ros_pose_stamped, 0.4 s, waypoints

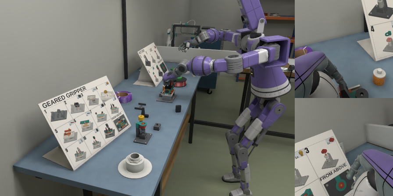R 496 -371 226, 66 24 -71, 34 -94 0, 30, tips 16 16 107, 16 78 108, 6 44 74, -10 40 66. L 635 65 90, -12 -41 -90, -94 34 -3, 18, tips 15 -22 124, 16 -69 125, 6 -43 74, -10 -40 66. Base. Camera 845 1620 657, -4 -92 -39, -100 4 0
right_pose: {position: {x: 0.4961, y: -0.3706, z: 0.2259}, orientation: {x: -0.910, y: -0.161, z: -0.376, w: 0.068}}
right_gripper: {position: 0.0297}
right_thumb: {thumb_x: 0.0157, thumb_y: 0.0162, thumb_z: 0.1068}
right_index: {index_x: 0.0160, index_y: 0.0778, index_z: 0.1077}
right_middle: {middle_x: 0.0064, middle_y: 0.0439, middle_z: 0.0741}
right_ring: {ring_x: -0.0098, ring_y: 0.0404, ring_z: 0.0658}
left_pose: {position: {x: 0.6354, y: 0.0653, z: 0.0896}, orientation: {x: 0.557, y: -0.801, z: 0.136, w: 0.173}}
left_gripper: {position: 0.0184}
left_thumb: {thumb_x: 0.0148, thumb_y: -0.0224, thumb_z: 0.1245}
left_index: {index_x: 0.0159, index_y: -0.0686, index_z: 0.1248}
left_middle: {middle_x: 0.0062, middle_y: -0.0431, middle_z: 0.0737}
left_ring: {ring_x: -0.0099, ring_y: -0.0400, ring_z: 0.0659}
base: {forward: 0.0000, left: 0.0000, turn_left: 0.000}

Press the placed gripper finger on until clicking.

right_pose: {position: {x: 0.4971, y: -0.3703, z: 0.2258}, orientation: {x: -0.910, y: -0.161, z: -0.376, w: 0.068}}
right_thumb: {thumb_x: 0.0156, thumb_y: 0.0159, thumb_z: 0.1066}
right_index: {index_x: 0.0157, index_y: 0.0783, index_z: 0.1070}
right_middle: {middle_x: 0.0065, middle_y: 0.0439, middle_z: 0.0742}
right_ring: {ring_x: -0.0098, ring_y: 0.0400, ring_z: 0.0651}
left_pose: {position: {x: 0.6333, y: 0.0662, z: 0.0807}, orientation: {x: 0.558, y: -0.801, z: 0.125, w: 0.178}}
left_gripper: {position: 0.0208}
left_thumb: {thumb_x: 0.0148, thumb_y: -0.0225, thumb_z: 0.1245}
left_index: {index_x: 0.0136, index_y: -0.0738, index_z: 0.1258}
left_middle: {middle_x: 0.0061, middle_y: -0.0432, middle_z: 0.0740}
left_ring: {ring_x: -0.0099, ring_y: -0.0402, ring_z: 0.0658}
base: {forward: 0.0000, left: -0.0001, turn_left: 0.000}
